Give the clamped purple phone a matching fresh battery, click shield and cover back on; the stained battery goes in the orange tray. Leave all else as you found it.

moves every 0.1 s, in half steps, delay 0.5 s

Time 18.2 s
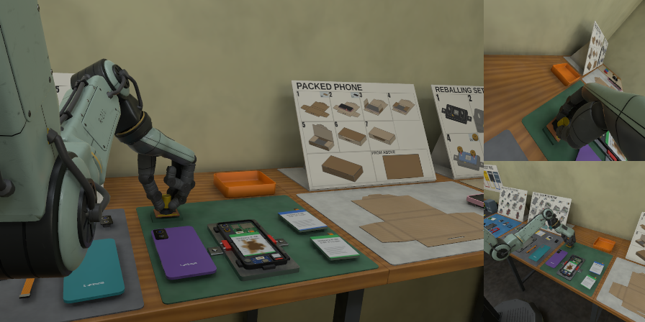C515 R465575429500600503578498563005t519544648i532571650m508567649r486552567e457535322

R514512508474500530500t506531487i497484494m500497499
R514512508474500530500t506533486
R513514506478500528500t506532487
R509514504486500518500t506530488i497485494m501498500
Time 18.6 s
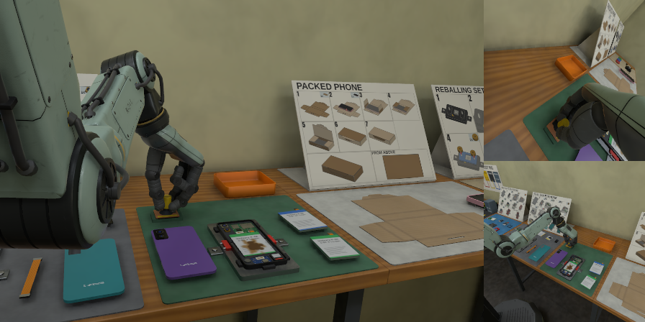C515 R466575430483598490576519562006t519542648i530569649m507565648r486552567e459532329

Rt505528489i497486495m501499501
R501514497t505527490i498487495m501501501
Rt505525491i498488496m500502501
R501510497499500498500t504522492i498489496m500503501
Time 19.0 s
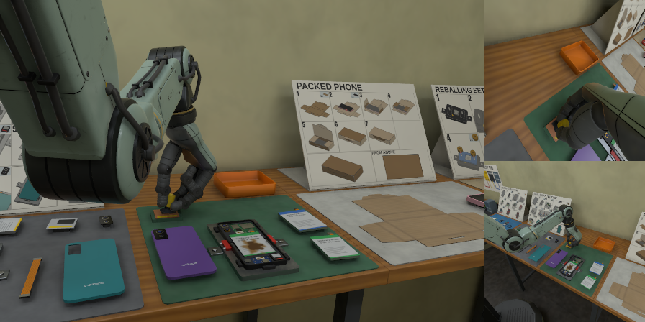C515 R468575432463589474569545556005t519542648i530568649m507564647r486552567e464526341

R503494493505500490500t504521493i497490496
R508476486511500484500t504520493
R529470468515498479500t504520493i497486495m501499500
R553478448515498479500t504521492i497483494m500496499
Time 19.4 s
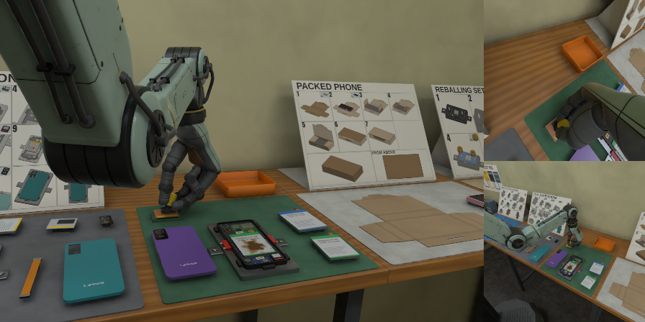C515 R468574432458586470567551554006t519541648i531568649m508564648r486552567e467523345

R567490434513498480500t504523491i497482493m500495499
R575498432513498480500
R577502431512498481500t504522491m500496498
R577502431512498481500t503521492m500497499
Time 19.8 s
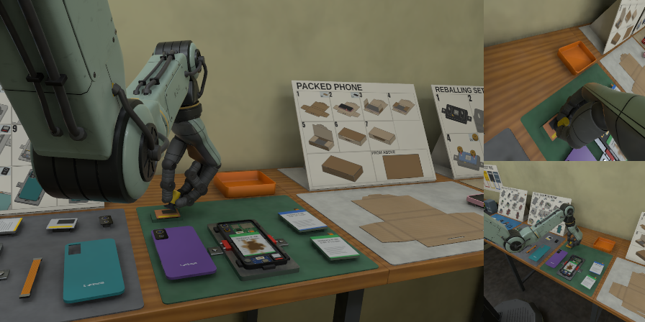C515 R470571430466591476571542557006t520544648i531572650m508567649r486552567e465526341

R577500431512498481500t503520492i497483493
R574500433513500483500
R558500445509500485500i496484494
R540502463507500489500t504520493
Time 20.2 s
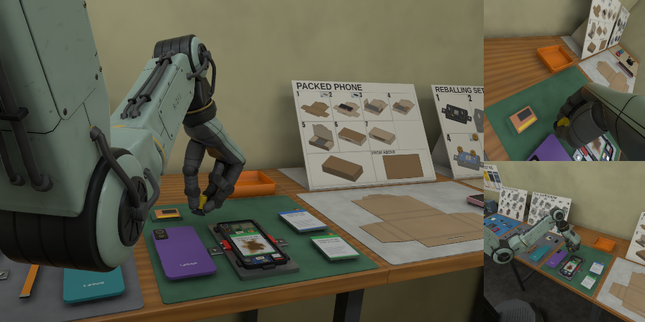C515 R486569417481597486575524562005t520544648i531571650m508566649r486552567e466534325

R523502481505500492500
R509502492
Rt503517494i498486494m501499499
Rt502512496i498489496m501500500
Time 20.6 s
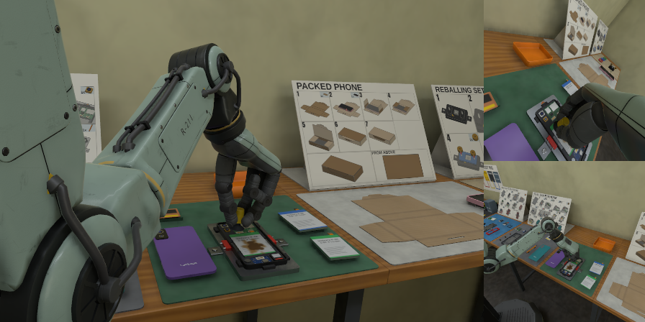C515 R503569403493600496576508564005t519544648i532571650m508567649r486552567e466539306

R500500500
Rt502514495i498487495
R500502500t502515495i498486495m500498499
R499512498505500497500
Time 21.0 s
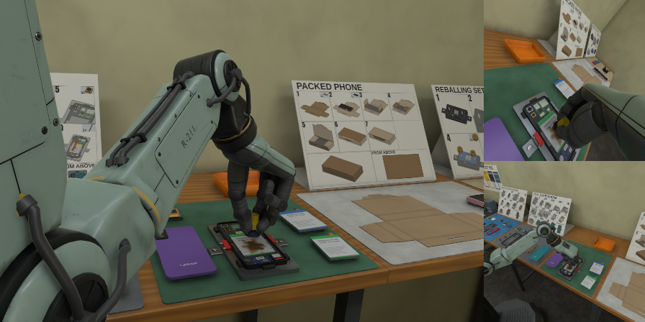C515 R507569400498600499577502564006t520544648i530572650m507566649r486552567e465540300

R497522495510498494500t503516495
R497520495508498495500t503517494i496485495m500497499
R499514498t503516494i497486495
R501510502i497486495m500498499
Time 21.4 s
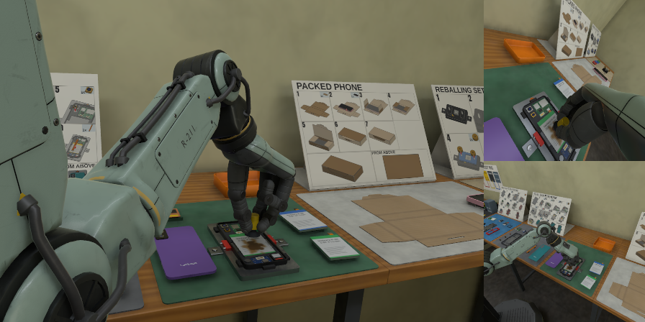C515 R507570400498600499577503564006t520544648i531572650m508567649r486552567e465540300

R500510500t502515495
Rt503518494i497485495m500497499
R500504500t503522491i496483493m500495498r500500501
R500500500t504525489i496481492m500493497
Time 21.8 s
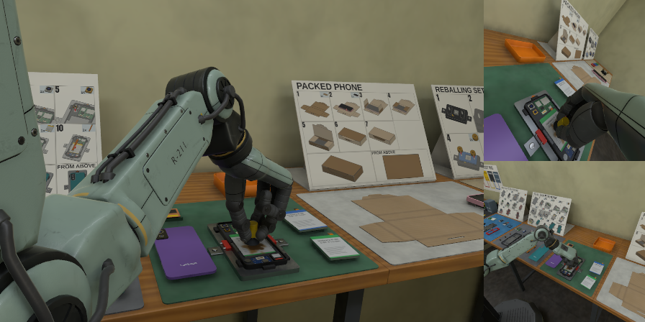C515 R507573399501600504576497565006t520544648i531572650m508567649r486552567e464541295

R500492500
R500486500t504522491i497483493m500495498
R500480500t503516494i497485494m500498499r500500499
R500476500
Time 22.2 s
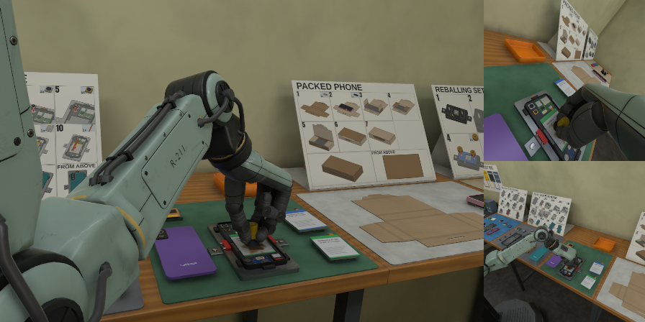C515 R507574399501600504576496565006t520544648i531572650m508567649r486552567e464541294

R501474502t503516495
R501482502
hold
R499498498
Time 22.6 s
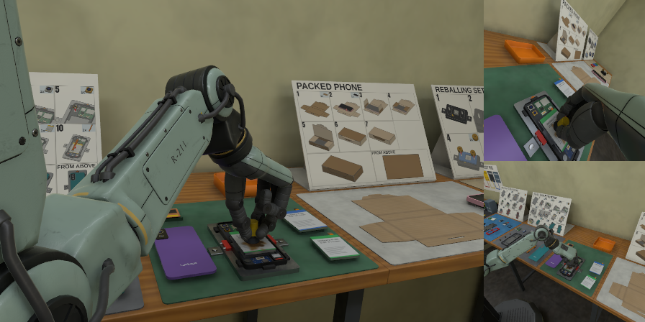C515 R507572399501600504576497565005t520545647i531572650m508567649r486552568e464541295

hold
hold
R501482521
R501466547
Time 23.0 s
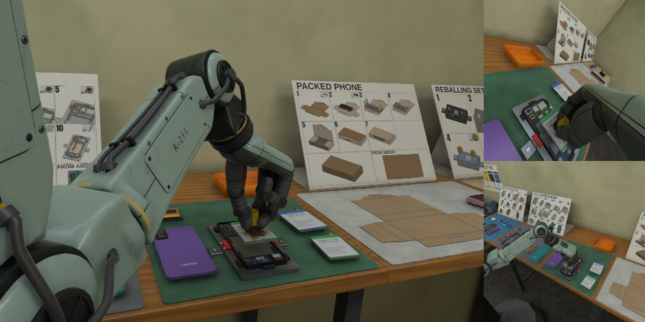C515 R507568399501600504576497565006t520544648i531571650m508567649r486552567e464541296

R500474575501502502500
R500492594
R499500604500500500500r500500501
R499500604t503519493i497484494m500497499
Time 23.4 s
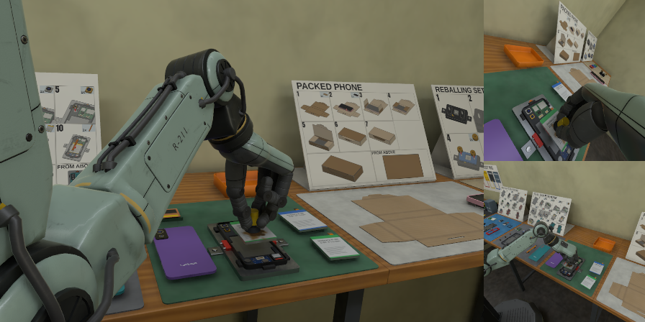C515 R507567400501600504576497565006t520544648i531571650m508567649r486552567e464541296

R501498603t504522492i496483494m500496499
R501500603t504523491i496482493m500495498
R499500604i496481493m500494498
R499500604t503522492i497482493
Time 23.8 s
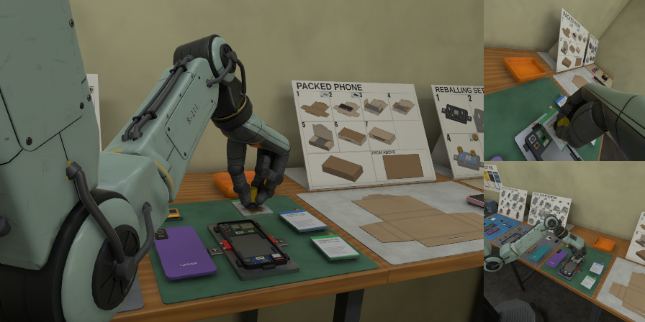C515 R507563417500600504577498564006t520544648i531571650m508567649r486552567e467538311

R500500602t503521492m500495498
R500500594t503519493i497483494m500496499
R499500585503500501500t503518493i497484494
R500498575t503517494m501497499
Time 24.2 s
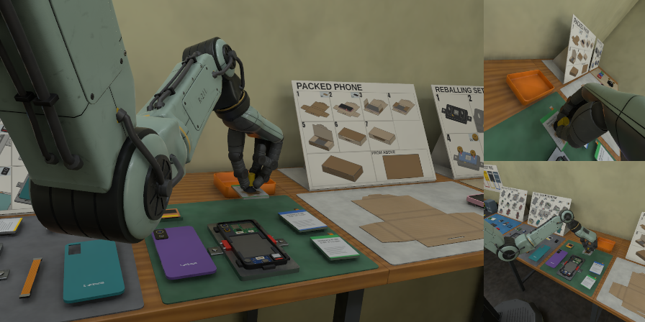C515 R506563440500600503577498564006t520545648i531572650m508567649r486552568e470531331

R500500568t503516495i497485495
R501510554t502515495i497486495
R500520538t502514495m500498499
R501518521t502513495i498487495
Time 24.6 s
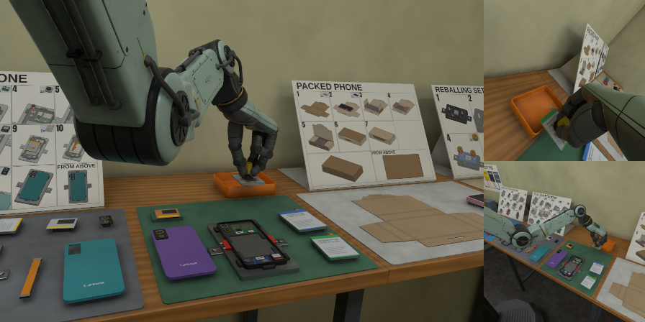C515 R506564462500600503577498564006t520545648i531572650m508567650r486552568e472519350

R501508509t502512496i498488496m500499499
Rt501511497i498490497
Ri497489497
Ri497488496
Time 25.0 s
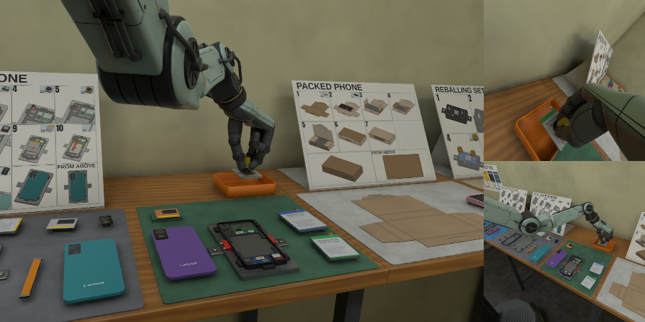C515 R505565475500600503577498564006t520544648i531572650m508567650r486552568e473505364

Ri497488496
R500502500t502509497i498490497m500499500
R500516500i498491497
R498530501t502508497
